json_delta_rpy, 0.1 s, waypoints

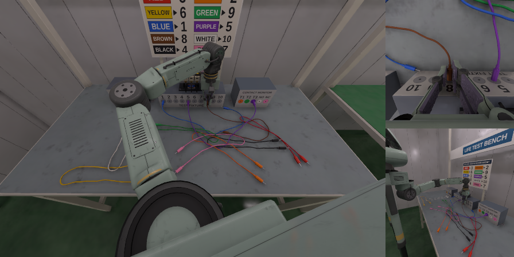R 721 -269 65, -2 0 -100, 31 95 0, 11. Base. Head -18 52. Camera 226 -23 528, 59 -19 -79, -31 -95 0

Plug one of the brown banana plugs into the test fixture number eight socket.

{"arm": {"position": {"x": 11.4, "y": -3.7, "z": -1.0}, "rotation": {"roll": -0.6, "pitch": -1.6, "yaw": -0.4}, "grip": 0.00}, "base": {"forward": 0.5, "left": -0.3, "turn_left": 0.0}, "head": {"pan": 0.3, "tilt": -0.1}}
